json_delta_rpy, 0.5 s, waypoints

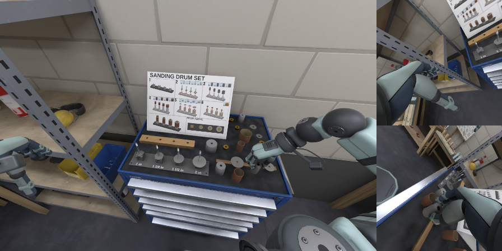R 284 -369 93, -1 0 -100, 46 89 -1, 18, tips 12 22 105, 20 52 106, 5 53 105, -8 34 51. L 398 197 273, 1 -1 -100, -100 0 -1, 81, tips 13 10 103, 18 -89 104, 3 -89 105, -11 -90 102. Base. Camera 127 -34 548, 67 -29 -68, -39 -92 0

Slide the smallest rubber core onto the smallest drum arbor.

{"right": {"position": {"x": 58.9, "y": 84.4, "z": 52.7}, "rotation": {"roll": 0.1, "pitch": 0.1, "yaw": 0.0}, "grip": 0.04, "thumb": {"thumb_x": 2.5, "thumb_y": 12.6, "thumb_z": -3.0}, "index": {"index_x": -0.7, "index_y": -8.1, "index_z": -3.1}, "middle": {"middle_x": -0.2, "middle_y": -4.0, "middle_z": -1.9}, "ring": {"ring_x": 0.0, "ring_y": 1.0, "ring_z": -3.4}}, "left": {"position": {"x": 0.7, "y": 0.0, "z": -0.1}}, "base": {"forward": 0.0, "left": 0.3, "turn_left": 0.0}}
